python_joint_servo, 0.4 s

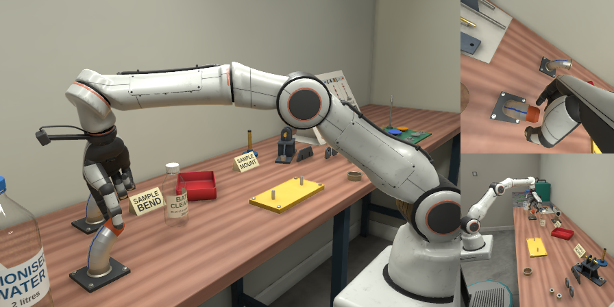R joints -40 44 49 -48 103 25, 609 419 115, -39 1 -92, 87 -33 -38, 40, tips 21 24 176, 21 109 178, 9 62 105, -14 57 92, -31 56 84. Torso joints 506. Base. Camera -172 864 525, 65 -70 -29, -74 -67 -4
arm.servo_j([-0.693, 0.762, 0.850, -0.845, 1.801, 0.443])
arm.gripper.move(0.040)
arm.move_thumb(0.021, 0.024, 0.176)
arm.move_index(0.021, 0.109, 0.178)
arm.move_middle(0.009, 0.062, 0.105)
arm.move_ring(-0.014, 0.057, 0.092)
arm.move_little(-0.031, 0.056, 0.084)
torso.move(0.506)
base.move(0.000, 0.000, 0.000)

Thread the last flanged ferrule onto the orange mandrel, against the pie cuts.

arm.servo_j([-0.740, 0.476, 1.261, -1.096, 1.641, 0.432])
arm.move_ring(-0.014, 0.057, 0.093)
arm.move_little(-0.030, 0.055, 0.084)
